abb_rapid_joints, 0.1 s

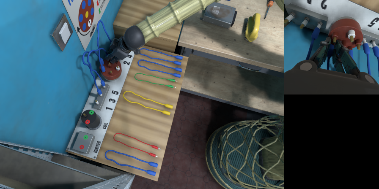R joints 117 26 39 74 -81 -41 54, 1033 -264 135, 53 -7 -85, 13 99 0, 17. Torso joints 582. Camera 827 219 953, 4 -36 -93, -99 -15 2
MoveAbsJ [116.9,26.3,39.2,74.4,-81.5,-40.7,54.0], vmax, fine, tool0;
g_MoveTo 16.5;
Set_torso [582.1];

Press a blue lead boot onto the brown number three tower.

MoveAbsJ [116.9,26.2,39.3,74.3,-81.3,-40.9,53.9], vmax, fine, tool0;
g_MoveTo 26.7;
